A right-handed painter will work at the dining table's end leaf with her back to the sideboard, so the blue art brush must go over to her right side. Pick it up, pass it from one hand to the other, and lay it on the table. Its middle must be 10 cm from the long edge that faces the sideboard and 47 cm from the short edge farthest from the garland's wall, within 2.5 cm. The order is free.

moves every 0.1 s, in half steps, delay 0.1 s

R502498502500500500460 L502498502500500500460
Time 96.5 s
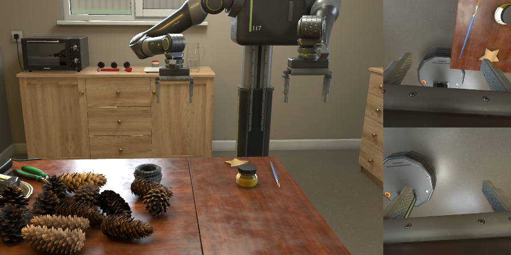C517 R483582613500600500400500494110e448534677 L585565543500600500400500493110e608536608

R509490491501500494460 L498496502500500500460
R522478475502498486460 L492494499500502500460
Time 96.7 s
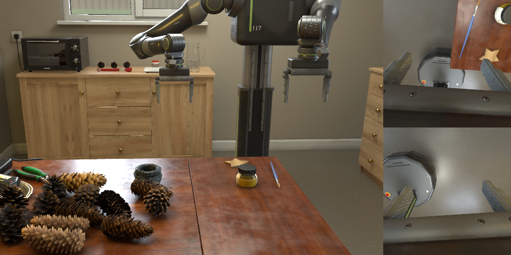C517 R483581613502600501400502494108e447534676 L584564543500600500400500493108e608535608

R533466457503496478460 L488494496500504500460
R546458440503494470469 L485494494500504502469
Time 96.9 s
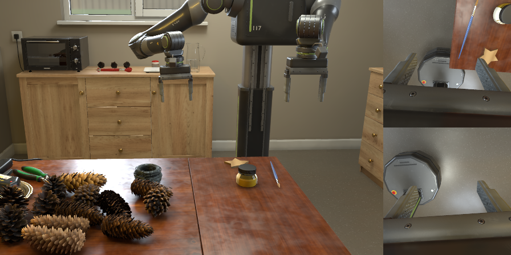C517 R486579610508600502401508493086e447534674 L583564542500600500400500494086e607534607

R551452433504494464500 L483492493500504502500
R553448434506496464500 L483492495500506500500
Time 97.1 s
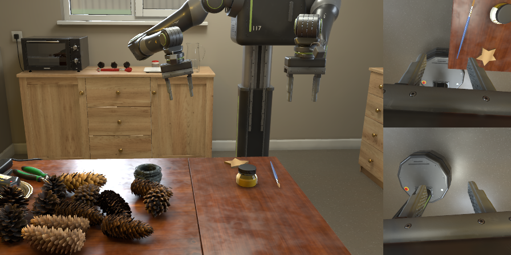C517 R492573600524597504403524490062e448535662 L581563541500600500400500496062e606532606

R553446435506496464500 L482492497498506500500
R553446435504494464500 L484490497498504500500
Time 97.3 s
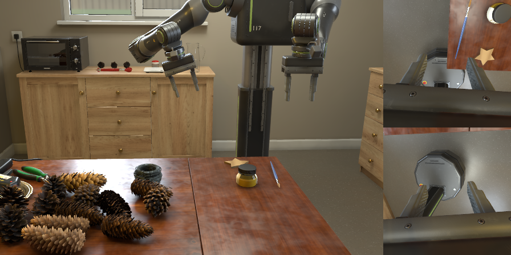C517 R498567592536593507408537490062e451537653 L578563540500600500400500499062e605530605

R551448435504494464500 L484490497500504500500
R551448433504496464500 L483490495500504502500
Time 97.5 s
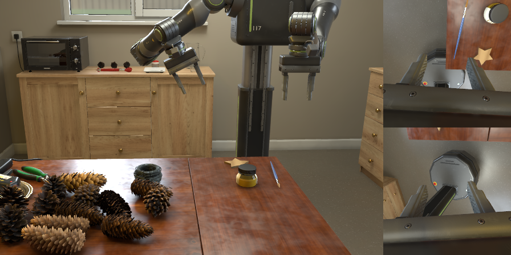C517 R504561585549587510414550488062e455539645 L576562539500600500400500500062e604528604

R551446435503496466500 L483492495500504502500
R551444435503494466500 L484492497500506500500
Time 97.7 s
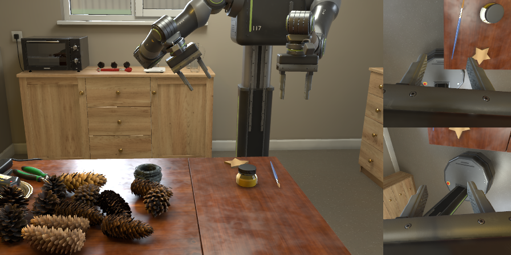C517 R509555577560579512422561488062e459540636 L574561538500600500400500502062e604526603

R551444435504494464500 L484490499
R551444435504496464500 L482490499500504500500
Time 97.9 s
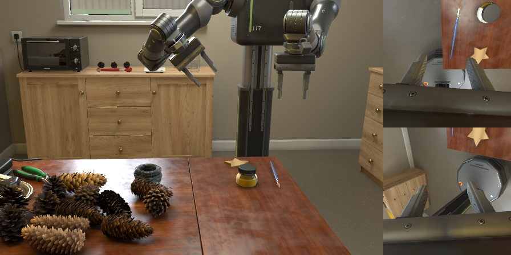C517 R515549570570570515432572487062e465540627 L572560538500600500400500504062e603524603

R546450442505496468500 L484490501500504500500
R538456449504496474500 L486490502500504500500
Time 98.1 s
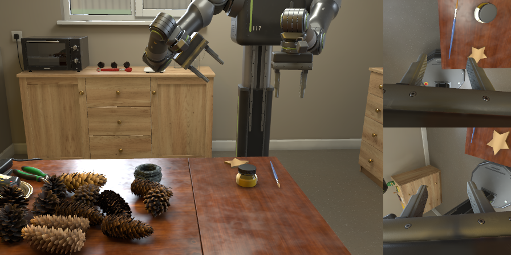C517 R520544563578560518441580488062e470539620 L570559537500600500400500505062e602522602

R530464462501498480500 L488492502500504500500
R520476477500498486500 L489494502
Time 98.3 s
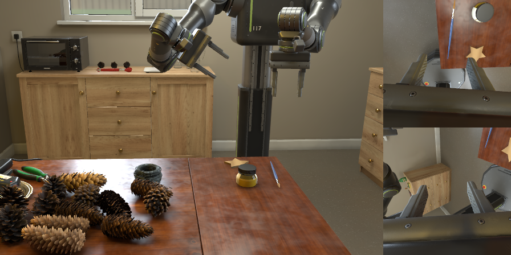C517 R523540558582553520448585488062e474538615 L568559537500600500400500507062e601520601

R512486490501500492500 L495496503500502502500
R504494499 L499496504
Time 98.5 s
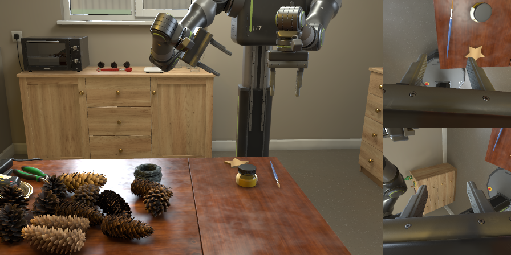C517 R524538556584550521451587488062e475538613 L567559537500600500400500508062e601519601

hold
hold
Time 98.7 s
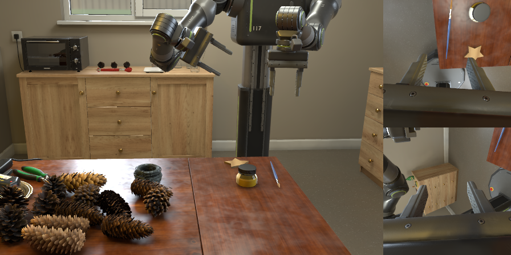C517 R524538556584550521452587489062e475538613 L567558537500600500400500508062e601519601

hold
hold
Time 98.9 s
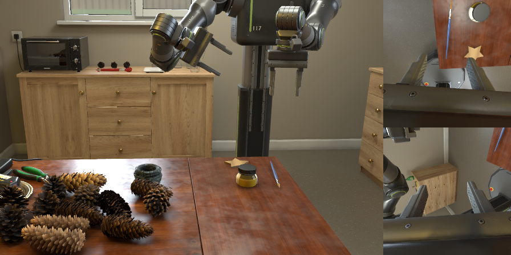C517 R524538556584550520451587489062e475538613 L567558537500600500400500508062e601519601

hold
R503496505 L505496507
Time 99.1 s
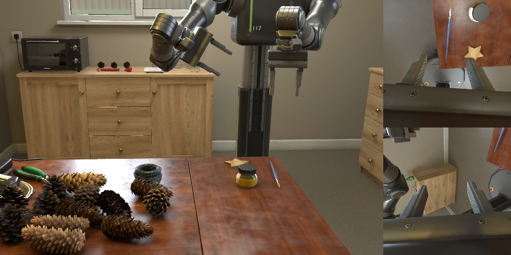C517 R524538556584550520451587489062e475538613 L567558537500600500400500508062e601519601

L507496509
hold
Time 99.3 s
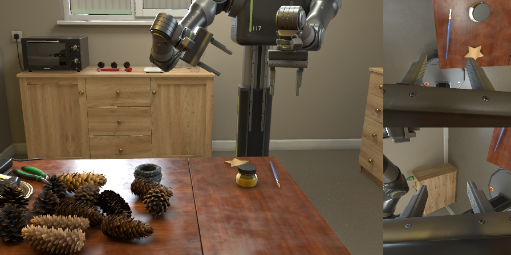C517 R524538556584550520451587489062e475538613 L567558537500600500400500508062e601520601

R503498505
hold
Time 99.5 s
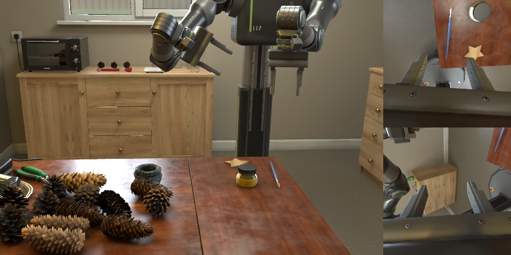C517 R524538556584550520451587489062e475538613 L567558537500600500400500508062e601520601

hold
R502502502 L503502505
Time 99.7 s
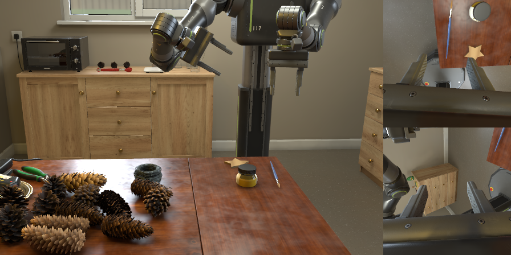C517 R524538556584550520451587489062e475538613 L567558537500600500400500508062e601520601

R502510502e505512495 L503512505e501502494
R502522502e503524494 L503522505e499516494
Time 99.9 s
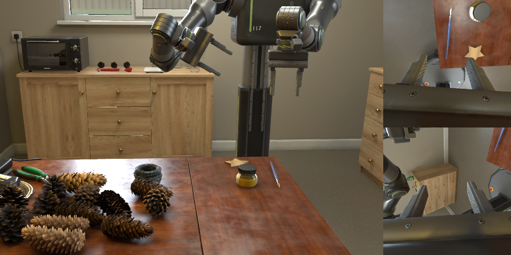C517 R524539556584550520451587489062e475539614 L567560537500600500400500508062e601521601

R502532502e503534494 L502532502e499526494
R502540502e505540495 L502540502e501530496
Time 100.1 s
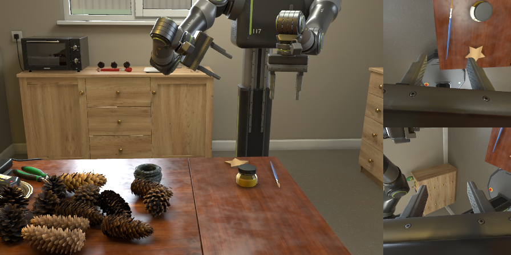C517 R524542556584550520451587489062e475541613 L567562537500600500400500508062e601523601

R504548503e507544497 L503548505e500536498
R503546505e507542497 L503546505e500536498
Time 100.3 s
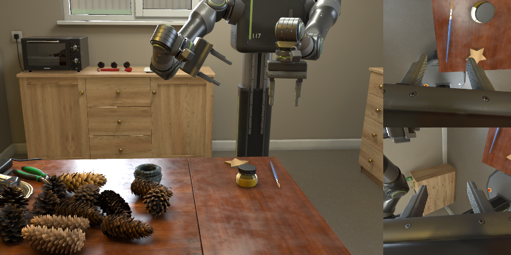C517 R524549556584550520451587489062e475548614 L567569537500600500400500508062e601530602

R501540504e505540497 L503540505e501532496
R502538502e505538495 L503538505e501530496
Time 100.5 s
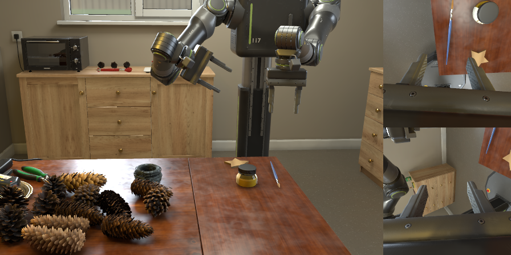C517 R524553556584550520451587489062e475550614 L567573537500600500400500508062e601532602

R502538502e505538495 L501538504e501530496
R502538502e505538495 L502538502e499530496
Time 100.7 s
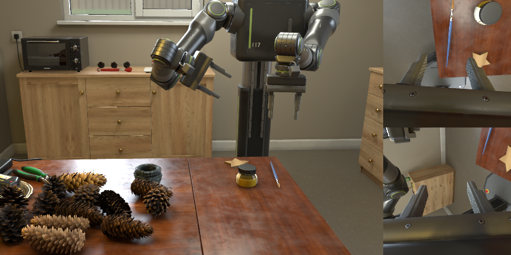C517 R524558556584550520451587489062e475557614 L567579537500600500400500508062e601539602

R502536502e503538494 L504536503e501530494
R502538502e505538495 L503536505e501532496
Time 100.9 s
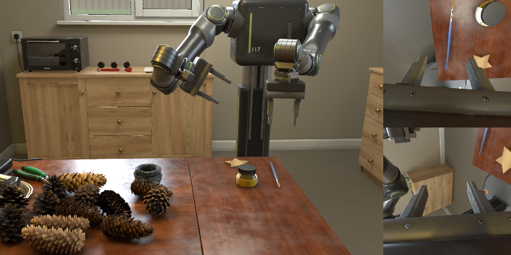C517 R524563556584550520451587489062e475562614 L567583537500600500400500508062e601543602

R504536503e505538495 L503536505e501530496
R503536505e505538495 L501536504e499530496
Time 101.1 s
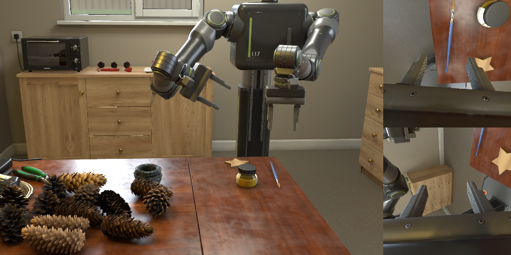C517 R524566556584550520451587489062e475564614 L567586537500600500400500508062e601545602

R501538504e503538494 L502538502e501530496
R502538502e503538494 L503538505e501532496
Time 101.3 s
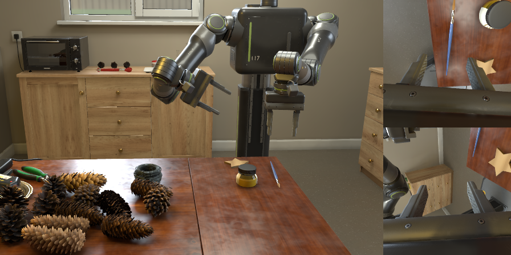C517 R525571556584550520451587489062e475568614 L567591537500600500400500508062e601550602

R502536502e503536494 L503536505e501532496
R502536502e505538495 L503536505e501530496
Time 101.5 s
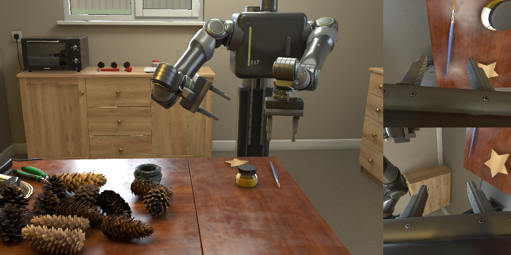C517 R524576556584550520451587489062e475575614 L567596537500600500400500508062e601557602

R502534502e503536494 L502536502e499528496
R502534502e503538494 L502536502e499530496
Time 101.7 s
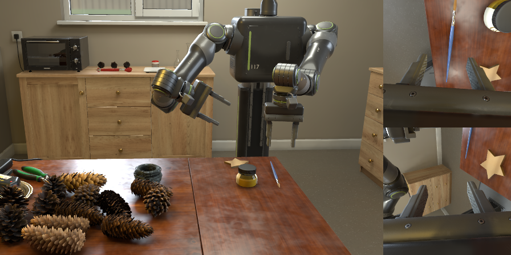C517 R524580556584550520451587489062e475579614 L567601537500600500400500508062e601561602

R502536502e503538494 L504534503e501532496
R502532502e503536494 L503530505e501530496
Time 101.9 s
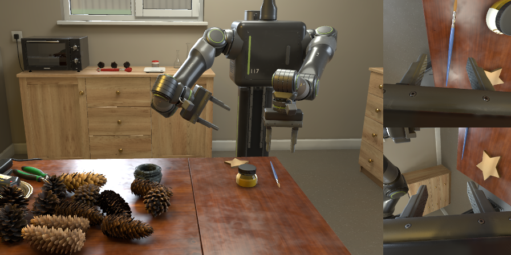C517 R524585556584550520451587489062e475584614 L567605537500600500400500508062e601565601

R502522502e501530492 L501522504e499524494
R502510502 L501512504
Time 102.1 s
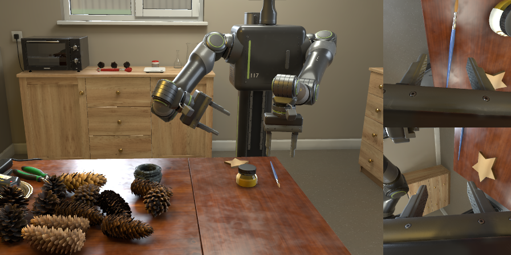C517 R524587556584550520451587489062e475586614 L567607537500600500400500508062e601567601

hold
R503498505
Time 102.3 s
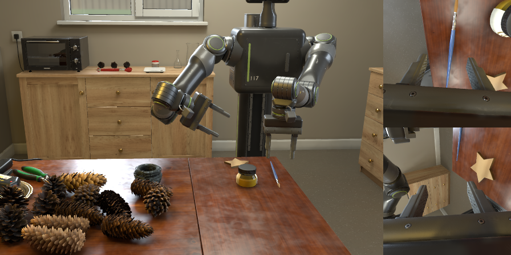C517 R524588556584550520451587489062e475588613 L567608537500600500400500508062e601569601

hold
R502500502
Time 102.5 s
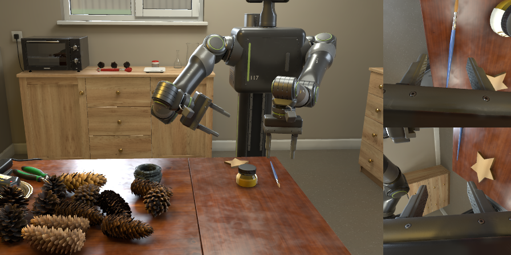C517 R525588557584550520451587489062e475588613 L567608537500600500400500508062e601569601

hold
L500506500500500500468
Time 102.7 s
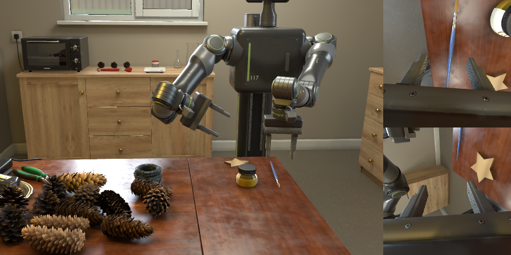C517 R524588556584550520451587489062e475588613 L567608537500600500400500508062e601569601

L493520493
L489534490
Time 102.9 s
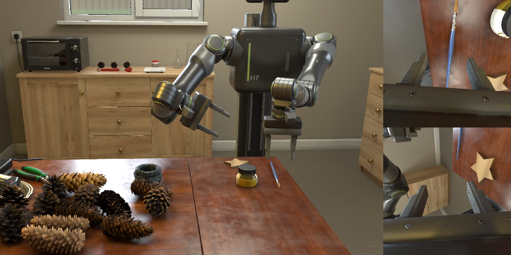C517 R524588556584550520451587489062e475588613 L566611536500600501400500508062e601567600

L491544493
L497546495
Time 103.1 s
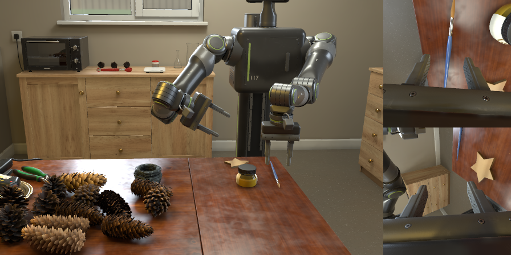C517 R524588556584550520451587489062e475588613 L565616535500600501400500508038e600565600

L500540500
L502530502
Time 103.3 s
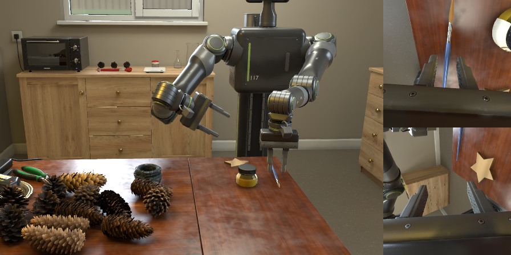C517 R524588556584550520451587489062e475588613 L565621534500600501400500508030e600563599

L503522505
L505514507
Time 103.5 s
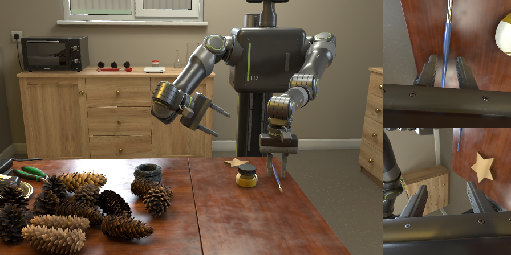C517 R524588556584550520451587489062e475588613 L565623534500600501400500508030e600562599

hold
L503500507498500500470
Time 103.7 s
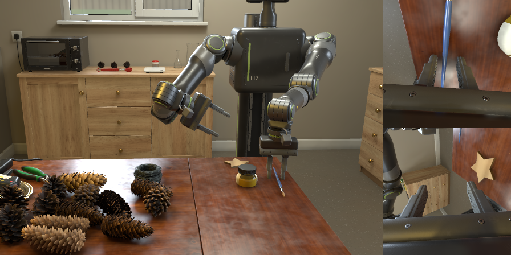C517 R524588556584550520451587489062e475588613 L565624534500600500400500508030e600562599

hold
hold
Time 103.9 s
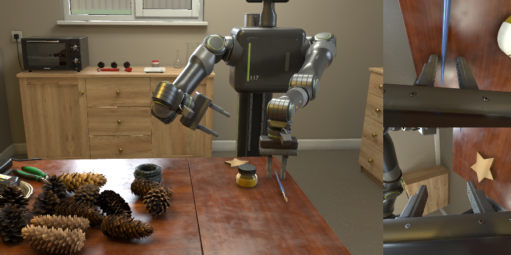C517 R524588557584550520451587489062e475588613 L565624534500600500400500508029e599563599

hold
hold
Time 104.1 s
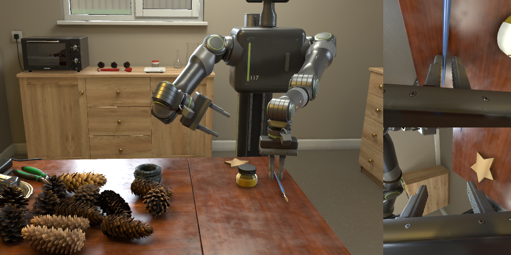C517 R524588556584550520451587489062e475588613 L565624534500600499400500508005e600563599

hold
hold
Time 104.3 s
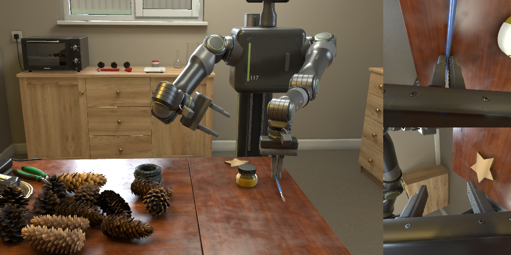C517 R524588556584550520451587489062e475588613 L565624534500600500400500508004e600563599

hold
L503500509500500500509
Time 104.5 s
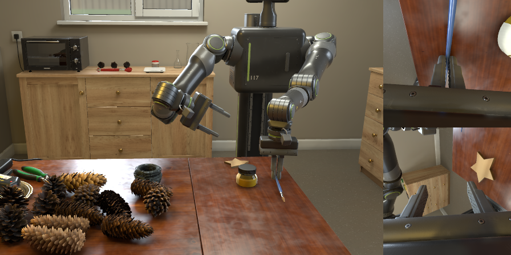C517 R524588556584550520451587489062e475588613 L565624534500600500400500508004e600563599

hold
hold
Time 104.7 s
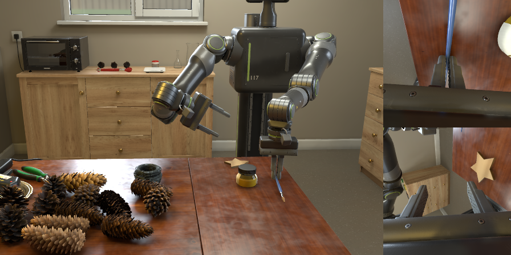C517 R524588556584550520451587489062e475588613 L565624534500600499400500508004e600563599

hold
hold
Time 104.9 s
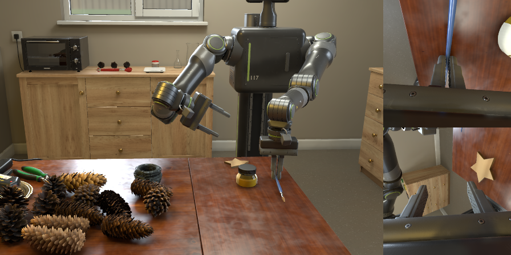C517 R524588556584550520451587489062e475588613 L565624534500600499400500508005e600563599

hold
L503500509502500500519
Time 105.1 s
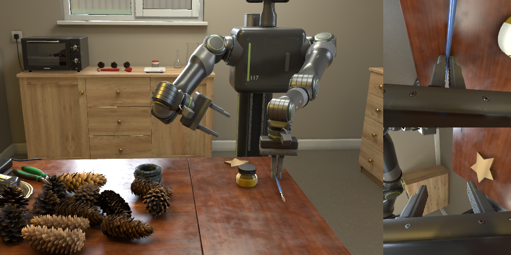C517 R524588556584550520451587489062e475588613 L565624534500600499400500508005e600563599

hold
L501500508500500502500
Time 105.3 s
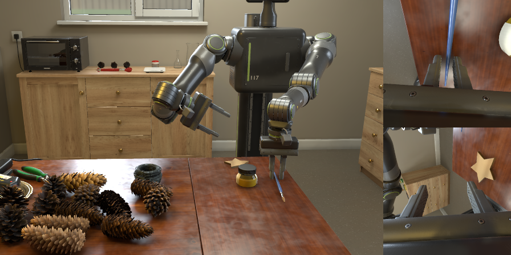C517 R525588556584550520451587489062e475588613 L565624534500600500400500508023e600562599

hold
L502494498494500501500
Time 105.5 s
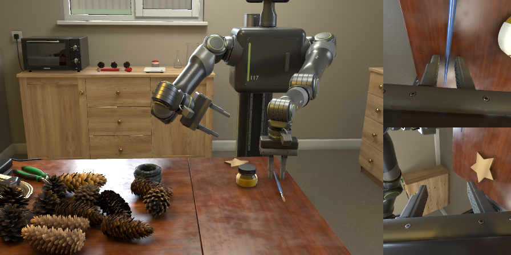C517 R524588556584550520451587489062e475588613 L565624534500600500400500507024e600563599

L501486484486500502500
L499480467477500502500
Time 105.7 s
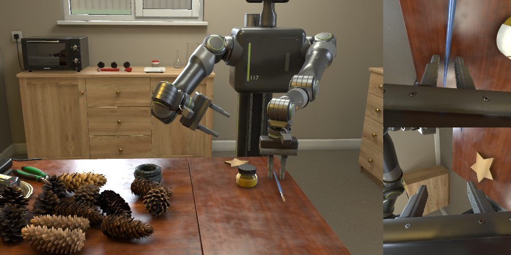C517 R524588556584550520451587489062e475588613 L564623532499600495400500507024e600565600

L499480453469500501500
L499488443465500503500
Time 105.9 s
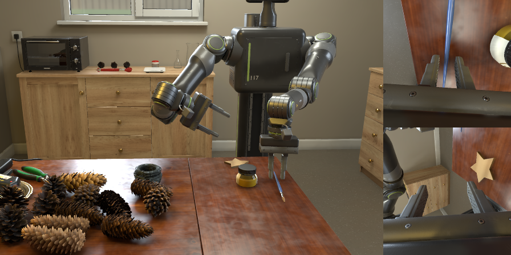C517 R524588556584550520451587489062e475588613 L564621526499599484400500507024e600566600

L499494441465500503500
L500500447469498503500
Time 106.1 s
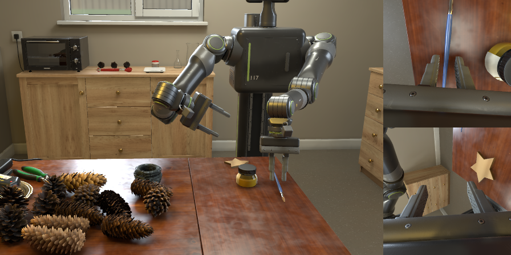C517 R524588556584550520451587489062e475588613 L564621521498597474400500507024e600566600

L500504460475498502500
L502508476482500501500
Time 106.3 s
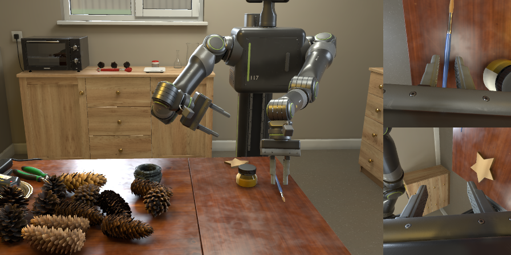C517 R524588556584550520451587489062e475588613 L563621515498593464400500507024e600565600

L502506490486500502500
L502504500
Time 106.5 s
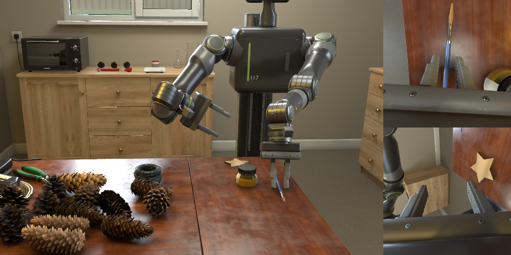C517 R524588556584550520451587489062e475588613 L563623512497590457400500507024e599565600

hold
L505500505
